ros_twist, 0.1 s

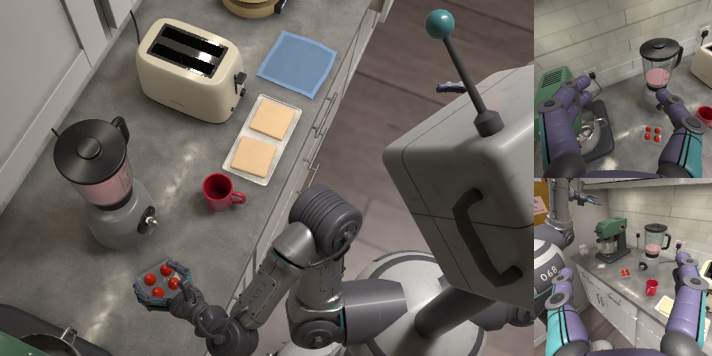R 355 -118 523, -22 97 -7, 97 22 5, 83, tips 0 -50 96, 8 49 97, -8 49 97. L 93 440 528, 68 67 -29, 61 -74 -27, 56, tips 0 35 96, 8 -33 97, -8 -33 97. Camera -180 317 1519, 40 -7 -92, -11 -99 3

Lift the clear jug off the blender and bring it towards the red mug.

right_twist: {linear: {x: 0.000, y: 0.000, z: 0.000}, angular: {x: 0.00, y: 0.00, z: 0.00}}
right_gripper: {position: 0.083}
right_thumb: {thumb_x: 0.000, thumb_y: 0.000, thumb_z: 0.000}
right_index: {index_x: 0.000, index_y: 0.000, index_z: 0.000}
right_middle: {middle_x: 0.000, middle_y: 0.000, middle_z: 0.000}
left_twist: {linear: {x: 0.000, y: 0.000, z: 0.000}, angular: {x: 0.00, y: 0.00, z: 0.00}}
left_gripper: {position: 0.043}
left_thumb: {thumb_x: 0.000, thumb_y: -0.018, thumb_z: 0.000}
left_index: {index_x: 0.000, index_y: 0.024, index_z: 0.000}
left_middle: {middle_x: 0.000, middle_y: 0.024, middle_z: 0.000}
